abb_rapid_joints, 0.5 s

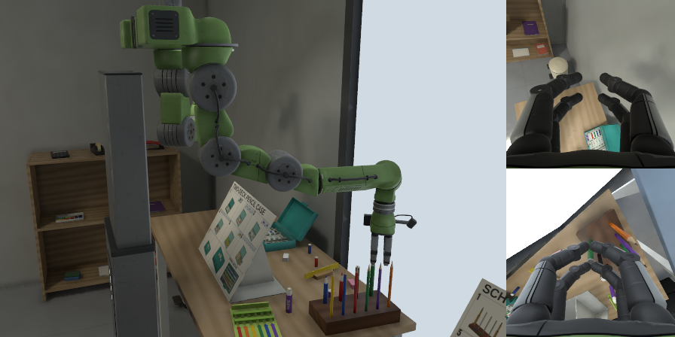R joints 9 6 55 30 144 111 -99, 559 -276 918, -1 0 -100, -59 -81 0, 0, tips 18 -9 146, 18 7 146, -18 7 146, -18 -7 146. L joints 55 -5 77 80 131 132 -118, 380 621 1321, 42 61 -67, 90 -35 25, 25, tips 18 21 147, 18 -20 147, -18 -20 147, -18 20 147. Torso joints 837. Base. Camera -227 -1258 1489, 36 90 -24, 93 -37 0
T_ROB_R: MoveAbsJ [9.5,5.5,54.7,30.3,144.2,110.6,-98.9], vmax, fine, tool0;
T_ROB_R: g_MoveTo 0.0;
T_ROB_R: Set_thumb [18.4,-8.9,145.9];
T_ROB_R: Set_index [18.4,6.5,145.9];
T_ROB_R: Set_middle [-18.4,7.3,145.7];
T_ROB_R: Set_ring [-18.4,-7.4,145.5];
T_ROB_L: MoveAbsJ [54.5,-4.6,76.5,80.4,131.0,132.0,-118.4], vmax, fine, tool0;
T_ROB_L: g_MoveTo 25.0;
T_ROB_L: Set_thumb [18.4,20.5,146.8];
T_ROB_L: Set_index [18.4,-20.5,146.8];
T_ROB_L: Set_middle [-18.4,-20.5,146.8];
T_ROB_L: Set_ring [-18.4,20.4,146.8];
Set_torso [837.0];
Set_base [0.0,0.0,0.0];

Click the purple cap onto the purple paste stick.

T_ROB_R: MoveAbsJ [1.5,-12.1,66.5,42.4,139.2,119.4,-85.2], vmax, fine, tool0;
T_ROB_R: g_MoveTo 34.3;
T_ROB_R: Set_thumb [18.4,-25.0,147.0];
T_ROB_R: Set_index [18.4,25.1,147.0];
T_ROB_R: Set_middle [-18.4,24.9,146.7];
T_ROB_R: Set_ring [-18.4,-25.8,146.6];
T_ROB_L: MoveAbsJ [54.5,-4.6,76.6,80.4,130.9,132.1,-118.5], vmax, fine, tool0;
T_ROB_L: g_MoveTo 25.1;
T_ROB_L: Set_thumb [18.4,20.8,147.1];
T_ROB_L: Set_index [18.4,-20.8,146.9];
T_ROB_L: Set_middle [-18.4,-20.8,146.9];
T_ROB_L: Set_ring [-18.4,20.7,146.9];
Set_base [-0.1,0.1,0.0];
